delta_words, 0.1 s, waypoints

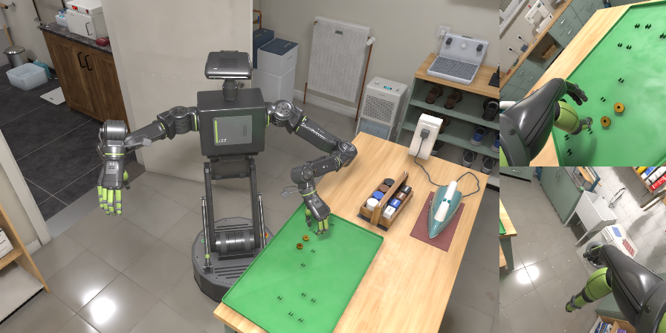R -411 906 921, 0 100 0, -4 0 -100, 96, tips 15 -12 123, 21 106 124, 4 106 125, -13 107 122, -28 104 102. L 253 1166 1027, 1 100 -1, -64 1 77, 34, tips 14 -22 124, 23 -71 125, 6 -71 125, -10 -40 66, -22 -39 59. Base. Camera 1256, 0 64 77, 100 0 0

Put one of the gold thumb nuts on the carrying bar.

R right 0t500500500 L left 25 down 30 away 12 tipaway 1 close 1t499500500i500500500m501500500r500499499l500500500 B500500500
